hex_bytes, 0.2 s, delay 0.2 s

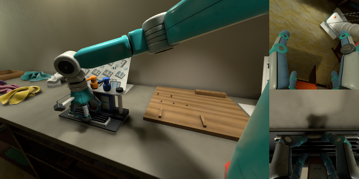R -191 267 366, 5 99 14, -43 -11 90, 44, tips 0 -29 123, 29 0 123, 0 29 123, -30 0 122. L -403 -103 -118, 0 100 0, 70 0 71, 126, tips 0 73 123, 73 0 123, 0 -73 123, -73 0 123. Base. Head -46 23. Camera 1114, 0 39 92, 100 0 0

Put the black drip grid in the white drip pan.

8028038058077F47FEA5A80079081C89A7F38338068A283476B7F3834800800800800800800000800800800800800800800800800800800800800800800800800
